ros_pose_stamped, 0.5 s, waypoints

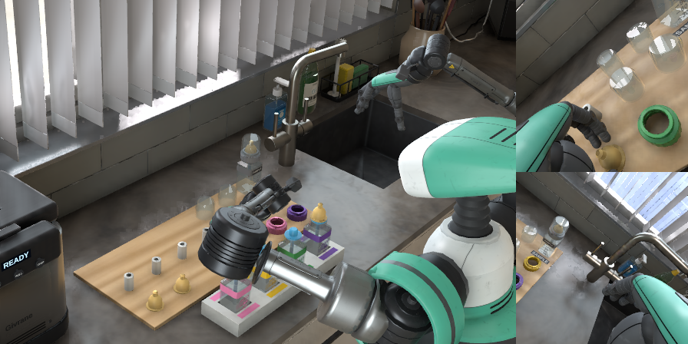R 463 -348 254, 0 0 -100, 100 0 0, 96, tips 15 -12 123, 21 106 124, 4 106 125, -13 107 122, -28 104 102. L 548 56 34, 0 1 -100, -100 0 0, 34, tips 15 -22 124, 24 -70 125, 6 -71 125, -10 -40 66, -21 -39 60. Base. Camera -423 1208 1131, 53 -67 -51, -76 -65 7
right_pose: {position: {x: 0.4633, y: -0.3476, z: 0.2540}, orientation: {x: 0.707, y: 0.707, z: 0.001, w: 0.002}}
right_gripper: {position: 0.0960}
right_thumb: {thumb_x: 0.0150, thumb_y: -0.0120, thumb_z: 0.1231}
right_index: {index_x: 0.0211, index_y: 0.1056, index_z: 0.1242}
right_middle: {middle_x: 0.0040, middle_y: 0.1063, middle_z: 0.1253}
right_ring: {ring_x: -0.0125, ring_y: 0.1067, ring_z: 0.1216}
right_little: {little_x: -0.0281, little_y: 0.1044, little_z: 0.1022}
left_pose: {position: {x: 0.5479, y: 0.0556, z: 0.0342}, orientation: {x: -0.708, y: 0.707, z: 0.006, w: 0.003}}
left_gripper: {position: 0.0335}
left_thumb: {thumb_x: 0.0152, thumb_y: -0.0222, thumb_z: 0.1241}
left_index: {index_x: 0.0235, index_y: -0.0703, index_z: 0.1254}
left_middle: {middle_x: 0.0060, middle_y: -0.0711, middle_z: 0.1252}
left_ring: {ring_x: -0.0097, ring_y: -0.0402, ring_z: 0.0659}
left_little: {little_x: -0.0214, little_y: -0.0390, little_z: 0.0599}
base: {forward: 0.0000, left: 0.0000, turn_left: 0.000}

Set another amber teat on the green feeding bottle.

right_pose: {position: {x: 0.4631, y: -0.3474, z: 0.2541}, orientation: {x: 0.707, y: 0.707, z: 0.001, w: 0.002}}
left_pose: {position: {x: 0.5475, y: 0.0564, z: 0.0288}, orientation: {x: -0.707, y: 0.707, z: 0.005, w: 0.004}}
left_gripper: {position: 0.0190}
left_thumb: {thumb_x: 0.0152, thumb_y: -0.0278, thumb_z: 0.1242}
left_index: {index_x: 0.0236, index_y: -0.0609, index_z: 0.1255}
left_middle: {middle_x: 0.0060, middle_y: -0.0618, middle_z: 0.1252}
left_ring: {ring_x: -0.0097, ring_y: -0.0403, ring_z: 0.0659}
left_little: {little_x: -0.0211, little_y: -0.0393, little_z: 0.0591}
base: {forward: -0.0002, left: -0.0001, turn_left: 0.000}
